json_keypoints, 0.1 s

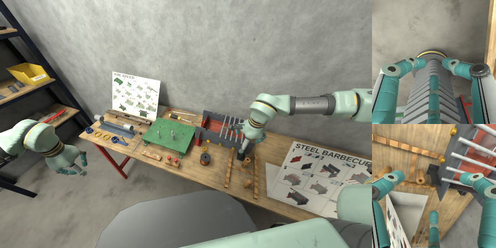R 423 -357 1020, 13 -12 -98, 72 -68 17, 97, tips 0 -61 147, 47 27 147, -47 27 147. L 420 394 987, 1 0 -100, 97 -24 0, 32, tips 0 24 146, 20 -12 146, -21 -12 147. Base. Camera 105 -13 1521, 69 -11 -72, -16 -99 0
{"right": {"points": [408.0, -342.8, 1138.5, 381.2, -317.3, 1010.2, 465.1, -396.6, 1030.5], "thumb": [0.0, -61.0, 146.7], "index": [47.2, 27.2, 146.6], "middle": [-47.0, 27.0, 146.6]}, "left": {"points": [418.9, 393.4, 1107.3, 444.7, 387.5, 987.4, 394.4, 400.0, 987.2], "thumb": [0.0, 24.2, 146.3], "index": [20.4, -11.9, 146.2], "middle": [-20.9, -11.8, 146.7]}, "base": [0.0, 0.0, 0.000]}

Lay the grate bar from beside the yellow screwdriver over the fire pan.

{"right": {"points": [407.8, -349.6, 1139.3, 390.8, -333.3, 1011.7, 463.4, -396.8, 1032.0], "thumb": [0.0, -53.0, 146.8], "index": [37.2, 21.2, 144.6], "middle": [-36.0, 21.0, 144.6]}, "left": {"points": [419.3, 393.4, 1107.2, 445.1, 387.5, 987.3, 394.5, 400.1, 987.1], "thumb": [0.0, 24.5, 146.1], "index": [20.6, -12.6, 146.0], "middle": [-20.8, -11.7, 146.8]}}
